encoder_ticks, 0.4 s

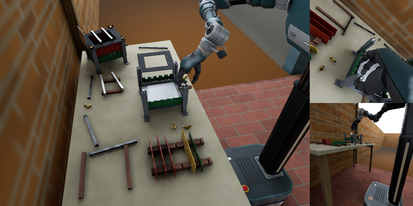R joints 71 48 -88 126 37 -81 83, 474 -82 1005, -2 1 -100, 100 0 -2, 31, tips 15 31 124, 24 92 126, 6 63 125, -10 40 66, -21 39 59. Torso joints 801. Base. Camera 738 644 1594, -10 -72 -68, -98 18 -4
2857,2595,1041,3487,2466,1126,2988,31,15,31,124,24,92,126,6,63,125,-10,40,66,-21,39,59,801,0,0,2048

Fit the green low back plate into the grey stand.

2814,2408,1002,3371,2378,1086,3061,24,15,32,124,24,79,126,6,61,125,-10,40,66,-22,39,59,800,0,0,2048
